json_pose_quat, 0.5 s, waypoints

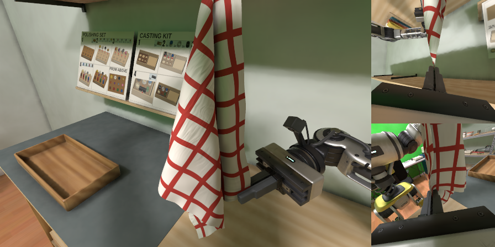R 379 38 1037, -68 69 -26, 71 70 -1, 2. L 368 99 1364, 59 -63 -50, 80 56 22, 2. Base. Head 24 27. Camera 124 37 1299, 81 36 -46, 41 -91 0
{"right": {"position": [0.379, 0.038, 1.037], "rotation": [0.561, -0.310, -0.732, -0.232], "gripper": 0.002}, "left": {"position": [0.368, 0.099, 1.364], "rotation": [0.479, 0.447, 0.742, -0.139], "gripper": 0.002}, "base": [0.000, 0.000, 0.000], "head": [0.418, 0.472]}

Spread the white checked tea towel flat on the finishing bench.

{"right": {"position": [0.377, -0.015, 1.057], "rotation": [0.500, -0.403, -0.721, -0.259], "gripper": 0.000}, "left": {"position": [0.368, 0.103, 1.362], "rotation": [0.474, 0.427, 0.759, -0.132], "gripper": 0.000}}
